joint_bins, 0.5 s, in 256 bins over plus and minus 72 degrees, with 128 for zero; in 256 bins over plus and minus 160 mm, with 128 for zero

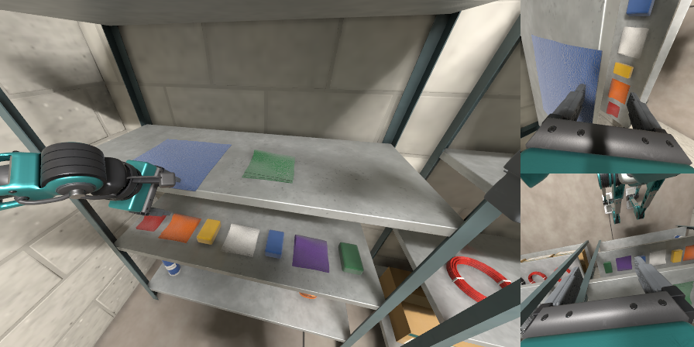R joints 134 55 -84 122 136 -109 77, 260 -200 1145, 0 0 -100, 0 100 0, 94. L joints 113 90 -115 140 -124 65 -32, 403 318 937, 63 0 -78, -78 0 -63, 76. Torso joints 142. Camera 126 18 1234, 81 17 -57, 21 -98 0

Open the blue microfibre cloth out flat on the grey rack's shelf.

128 128 128 128 128 128 128 255 128 133 130 133 129 131 127 203 128
